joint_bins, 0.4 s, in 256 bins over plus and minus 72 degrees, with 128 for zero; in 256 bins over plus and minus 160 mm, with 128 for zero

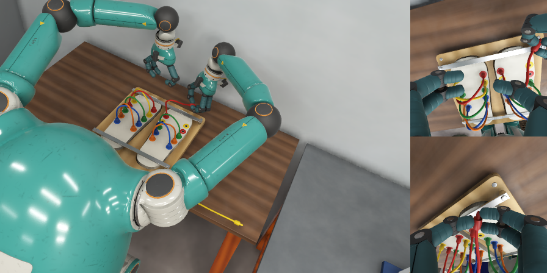R joints 125 55 -88 78 -60 84 -6, 560 -97 847, -21 21 -95, -60 -80 -4, 7, tips 0 -14 129, 12 10 131, -12 9 130. L joints 134 45 -81 82 -74 94 -39, 545 26 919, 0 0 -100, -27 -96 0, 39, tips 0 28 129, 12 -27 131, -12 -27 131. Torso joints 328. Base. Camera -280 -398 1752, 62 17 -76, 43 -89 15

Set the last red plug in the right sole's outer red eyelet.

128 128 128 126 128 130 126 43 128 120 129 128 136 128 128 137 129 127 128 129 129 128 126 125 84 128 128 128 128 128 128 128 128 128 128 128 128 128
